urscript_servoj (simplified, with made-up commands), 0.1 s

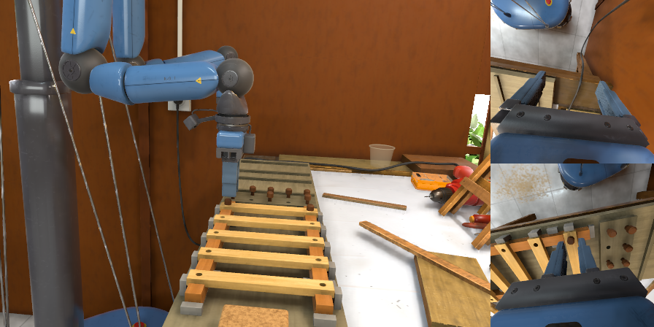R joints 19 -15 112 0 -97 -6, 328 -301 94, 0 0 -100, 22 98 0, 25. L joints 18 -9 114 0 -105 -30, 364 304 137, 0 -1 -100, 21 98 -1, 94. Torso joints 814. Base. Camera 241 -1128 349, 13 96 -24, 99 -13 4
right: servoj([0.3308, -0.2614, 1.9462, 0.0014, -1.6858, -0.1108])
right: rq_move(189)
left: servoj([0.3082, -0.1512, 1.9835, 0.0054, -1.8371, -0.5229])
left: rq_move(1)
set_torso([0.814])
set_base([0.000, 0.000, 0.0000])

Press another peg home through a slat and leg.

right: servoj([0.2417, -0.1928, 1.9065, 0.0017, -1.7177, -0.0213])
left: servoj([0.3063, -0.1484, 1.9794, 0.0049, -1.8369, -0.5212])
